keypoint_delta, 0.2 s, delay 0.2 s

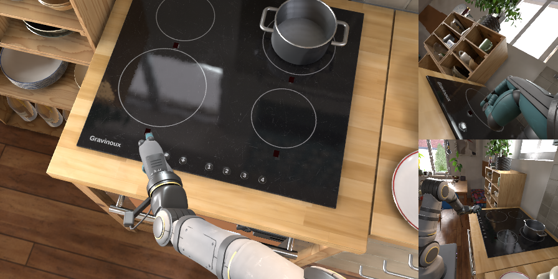R -134 821 296, -24 82 52, -17 -56 81, 0, tips 18 37 67, 15 40 105, 5 37 63. Camera 897, 0 93 36, 100 0 0

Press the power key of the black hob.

R486524501520502504517502503t500500500i500501500m500500500
